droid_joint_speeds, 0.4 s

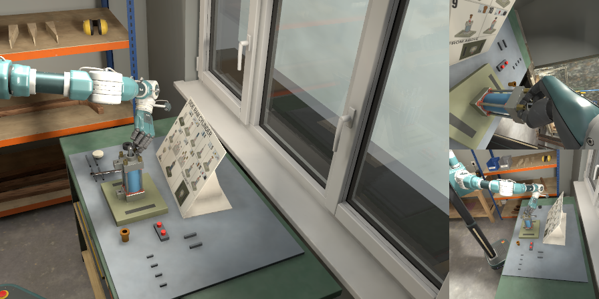R joints 77 53 -104 65 87 -112 126, 422 -423 1000, -45 30 -84, -57 -82 2, 1, tips 12 35 124, 16 55 124, 7 45 62, -10 43 56, -22 41 51. Torso joints 868. Base. Camera -697 -1204 1920, 77 31 -56, 40 -91 6

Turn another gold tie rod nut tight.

[0.00, 0.00, 0.00, 0.00, 0.00, 0.00, 0.00, 1.00, -0.010, -0.051, 0.041, -0.013, 0.045, 0.038, 0.000, 0.000, 0.000, 0.000, 0.000, 0.000, 0.000, 0.000, 0.000, 0.000, 0.000, 0.000, 0.000]
